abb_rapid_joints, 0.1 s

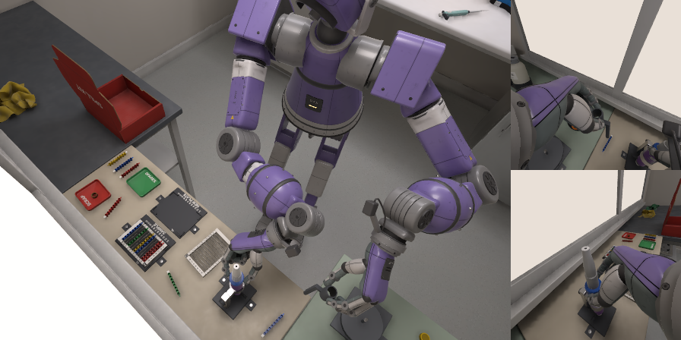R joints 69 -8 -60 74 -15 -114 143, 575 24 965, 63 4 -78, 7 -100 0, 21, tips 12 21 124, 15 70 125, 7 45 63, -10 43 55. L joints 50 55 -21 122 41 -71 87, 540 225 1078, 36 -55 -75, -84 -54 0, 20, tips 15 -29 125, 21 -65 125, 4 -64 126, -12 -60 122. Torso joints 477. Base. Camera 751 128 1737, -51 -22 -83, -45 89 4
T_ROB_R: MoveAbsJ [68.8,-7.6,-59.9,74.0,-15.3,-113.9,143.1], vmax, fine, tool0;
T_ROB_R: g_MoveTo 21.1;
T_ROB_R: Set_thumb [11.7,21.5,124.1];
T_ROB_R: Set_index [15.4,70.2,125.0];
T_ROB_R: Set_middle [6.7,45.0,63.1];
T_ROB_R: Set_ring [-9.9,43.2,55.4];
T_ROB_L: MoveAbsJ [49.6,55.0,-20.8,121.9,41.2,-70.5,87.4], vmax, fine, tool0;
T_ROB_L: g_MoveTo 20.4;
T_ROB_L: Set_thumb [14.7,-29.1,124.9];
T_ROB_L: Set_index [20.7,-64.6,125.2];
T_ROB_L: Set_middle [3.8,-64.4,125.6];
T_ROB_L: Set_ring [-12.3,-59.8,121.8];
Set_torso [477.4];
Set_base [0.0,0.0,0.0];

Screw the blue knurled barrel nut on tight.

T_ROB_R: MoveAbsJ [66.3,2.8,-61.5,88.9,-10.7,-104.3,132.1], vmax, fine, tool0;
T_ROB_R: g_MoveTo 24.1;
T_ROB_R: Set_thumb [12.8,19.1,124.1];
T_ROB_R: Set_index [15.3,72.8,125.1];
T_ROB_R: Set_middle [6.7,44.5,63.2];
T_ROB_R: Set_ring [-9.9,42.7,55.8];
T_ROB_L: g_MoveTo 5.1;
T_ROB_L: Set_thumb [15.4,-39.2,122.6];
T_ROB_L: Set_index [20.6,-56.7,123.2];
T_ROB_L: Set_middle [4.2,-61.7,124.4];
T_ROB_L: Set_ring [-12.3,-59.8,121.7];
Set_base [-0.1,0.0,0.0];
